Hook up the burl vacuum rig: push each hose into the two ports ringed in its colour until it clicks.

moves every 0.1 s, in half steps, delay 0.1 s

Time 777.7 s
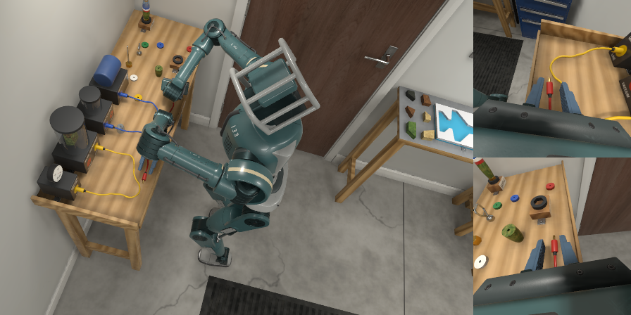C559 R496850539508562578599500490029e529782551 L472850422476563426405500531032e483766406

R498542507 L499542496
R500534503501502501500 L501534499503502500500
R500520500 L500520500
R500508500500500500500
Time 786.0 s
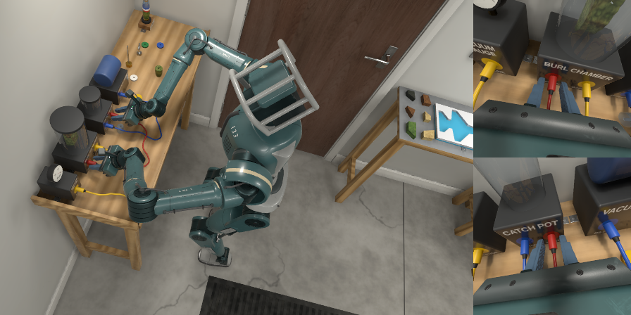C559 R437847483423561516519499598030e512774531 L423846427424563516520499598032e481770356

R560422487e519446523 L560424487e518448469
R575422483e522448523 L577422485e522448462
R585432482e521456519 L584430483e523456464
R577446485e517464514 L575446483e522468468
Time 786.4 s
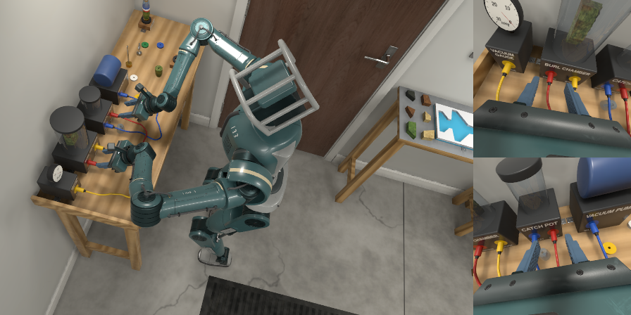C559 R451832481423561515519499598050e516764536 L437831424424563516520499598050e486760349

R560460490e511474509 L560460487e517476478
R534480492e506484503 L534478492
R513492496
hold
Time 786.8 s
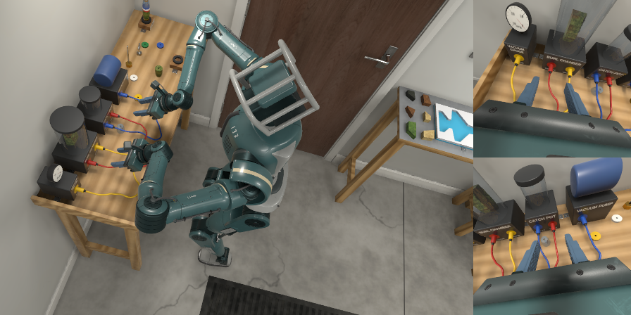C559 R461824479422561516519499598050e518760537 L447823422424563516520499598050e488757345

hold
hold
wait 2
R499502499
hold
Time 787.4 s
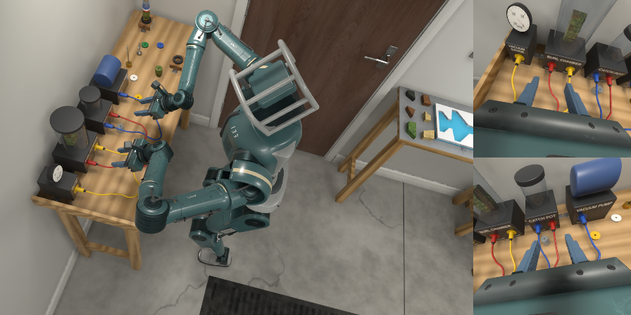C559 R461825479423561516519499598050e518760537 L447823422424563516520499598050e488757346

hold
hold
hold
hold
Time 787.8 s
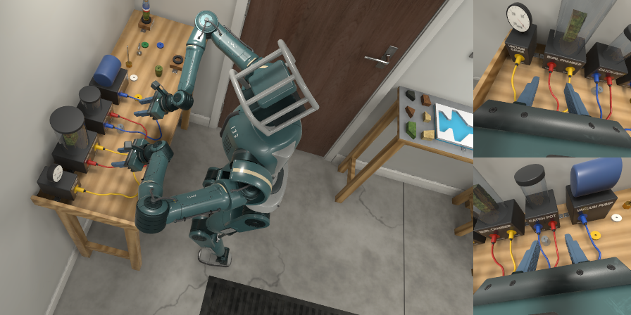C559 R461825478423561516519499598050e518760537 L447823422424563516520499598050e488757346

hold
hold
hold
hold
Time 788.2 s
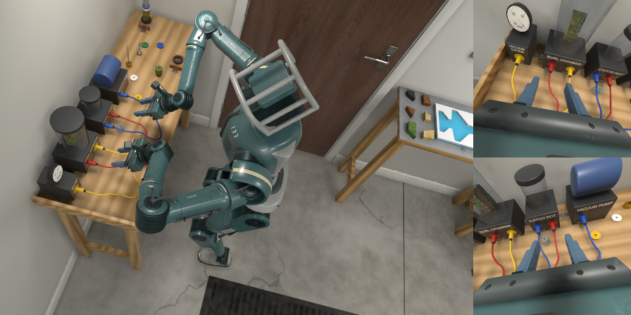C559 R461825478423561516519499598050e518760537 L447823422424563516520499598050e488757346

done
